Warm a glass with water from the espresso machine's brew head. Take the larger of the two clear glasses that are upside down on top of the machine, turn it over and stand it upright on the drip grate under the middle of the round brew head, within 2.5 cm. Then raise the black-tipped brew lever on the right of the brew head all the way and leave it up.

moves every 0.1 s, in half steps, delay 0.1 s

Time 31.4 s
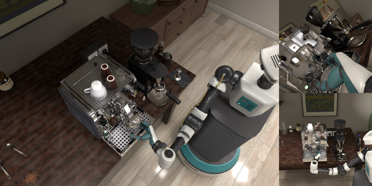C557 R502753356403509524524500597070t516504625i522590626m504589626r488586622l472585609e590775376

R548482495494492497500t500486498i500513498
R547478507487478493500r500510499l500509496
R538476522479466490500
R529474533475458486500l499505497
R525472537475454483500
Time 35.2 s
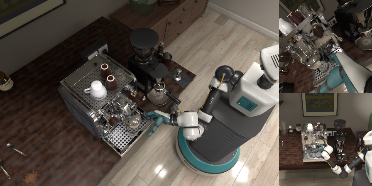C557 R515734353421542456468532589096t515487623i520606623m504606626r488607621l472604603e598775370

R509472494500500497500i500496501
R506482497i500495502
Ri502492503
R504490499i503490503
Ri503488503
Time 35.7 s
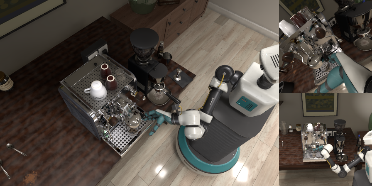C557 R516730352421544457469533589096t515487623i518607623m504606626r488607621l472604603e596770367

R503490497503498503500i503488503
Ri504487504
R506494497i504487504
R510508501501498501500
R520516509500490503500i505487503
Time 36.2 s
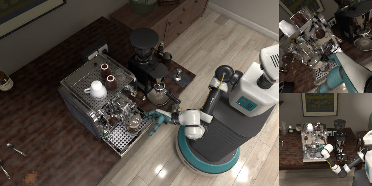C557 R517731353421544456469533589096t515487623i519604624m504606626r488607621l472604603e597771367

R544514519497474506500
R563508530494460508500i502495501
R575502539493454510500i499507499
R569500539493456507500i498512497
R553498529494466506500i498512497
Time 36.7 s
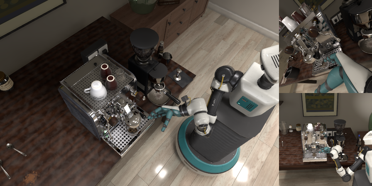C557 R530733358435537434443535575096t515488623i523596627m504606626r488607621l472604603e607779371

R535498516497480503500
R518498504499492501500
hold
hold
R501496501
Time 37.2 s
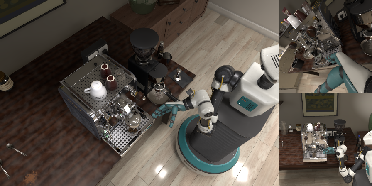C557 R536734361443534425434535566096t515488623i521606624m504606626r488607621l472604603e611782372

hold
hold
hold
hold
hold
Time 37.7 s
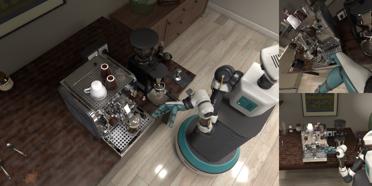C557 R536734361443534425434535566096t515488623i521606624m504606626r488607621l472604603e610782372

hold
hold
hold
hold
hold
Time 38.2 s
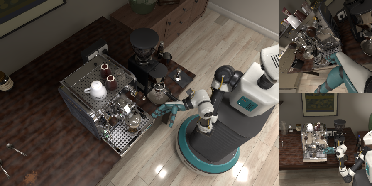C557 R536734361443534425434535566096t515488623i521606624m504606626r488607621l472604603e610782372

hold
hold
hold
hold
hold
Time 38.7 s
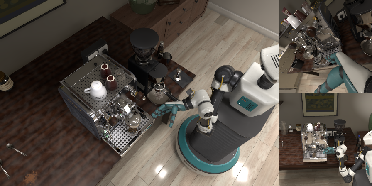C557 R536734361443534425434535566096t515488623i521606624m504606626r488607621l472604603e610782372

hold
hold
hold
hold
hold
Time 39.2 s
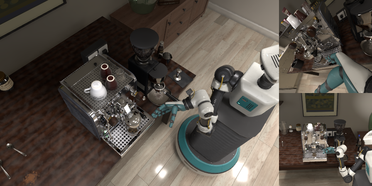C557 R536734361443534425434535566096t515488623i521606624m504606626r488607621l472604603e610782372

hold
hold
hold
hold
hold
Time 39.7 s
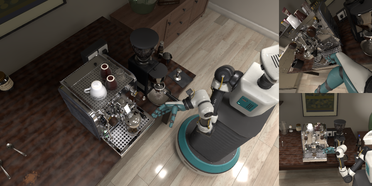C557 R536734361443534425434535566096t515488623i521606624m504606626r488607621l472604603e610782372

hold
hold
hold
hold
hold
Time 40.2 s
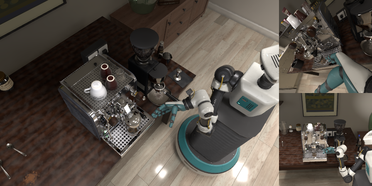C557 R536734361443534425434535566096t515488623i521606624m504606626r488607621l472604603e610782372

hold
hold
hold
hold
hold
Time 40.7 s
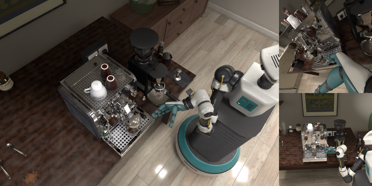C557 R536734361443534425434535566096t515488623i521606624m504606626r488607621l472604603e610782372

hold
hold
hold
hold
hold
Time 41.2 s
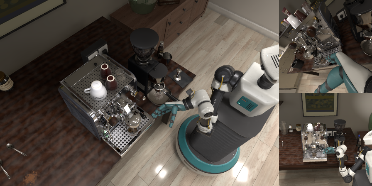C557 R536734361443534425434535566096t515488623i521606624m504606626r488607621l472604603e610782372

hold
hold
hold
hold
hold
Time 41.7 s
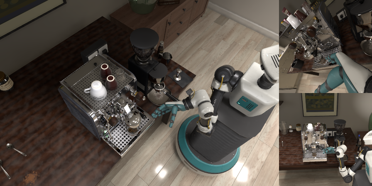C557 R536734361443534425434535566096t515488623i521606624m504606626r488607621l472604603e610782372

hold
hold
hold
hold
hold
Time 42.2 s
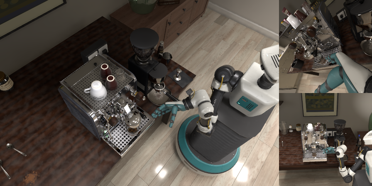C557 R536734361443534425434535566096t515488623i521606624m504606626r488607621l472604603e610782372

hold
hold
hold
hold
hold
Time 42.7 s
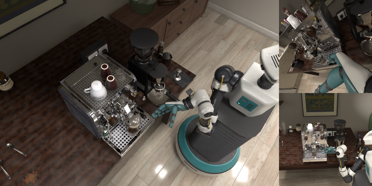C557 R536734361443534425434535566096t515488623i521606624m504606626r488607621l472604603e610782372

done
